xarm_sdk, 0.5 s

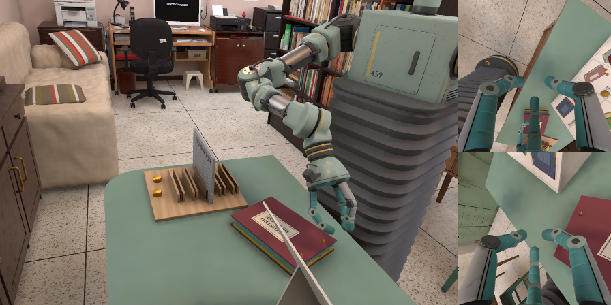R 488 166 111, 16 65 -75, -18 -73 -66, 30, tips 0 -23 146, 20 11 147, -20 11 147. L 464 469 232, 0 0 -100, 80 61 0, 39, tips 0 28 146, 24 -14 146, -24 -14 146. Base. Camera 1059 447 567, -57 -68 -46, -78 62 7
right.set_servo_cartesian([488.1, 166.2, 111.2, -138.3, 0.0, -13.7])
right.set_gripper_position(178)
right.move_thumb(0.0, -23.2, 146.5)
right.move_index(19.8, 11.4, 146.6)
right.move_middle(-19.6, 11.1, 147.0)
left.set_servo_cartesian([463.8, 468.9, 232.3, -179.9, 0.2, 127.3])
left.set_gripper_position(233)
left.move_thumb(0.0, 27.7, 146.2)
left.move_index(23.6, -14.0, 146.5)
left.move_middle(-23.6, -13.7, 146.4)
base.move(0.0, 0.0, 0.0)

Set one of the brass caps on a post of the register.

right.set_servo_cartesian([488.3, 166.9, 110.9, -138.4, 0.0, -13.7])
right.set_gripper_position(175)
right.move_index(20.0, 11.4, 146.5)
right.move_middle(-19.7, 11.1, 147.0)
left.set_servo_cartesian([464.0, 469.8, 231.8, -179.9, 0.2, 127.3])
left.set_gripper_position(235)
left.move_thumb(0.0, 27.9, 145.7)
left.move_index(23.5, -13.6, 146.3)
left.move_middle(-23.1, -13.6, 146.3)
base.move(-1.8, -16.3, -5.1)
